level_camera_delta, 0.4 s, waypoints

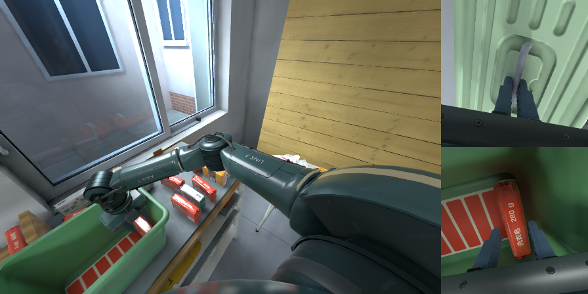R -276 501 258, 8 99 8, 58 -12 81, 42. L -602 310 -103, -20 97 14, 79 24 -56, 9. Base. Camera 610, 0 58 81, 100 0 0

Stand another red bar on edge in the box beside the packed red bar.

R510398512500501501507 L500499500500500500491 B500500500
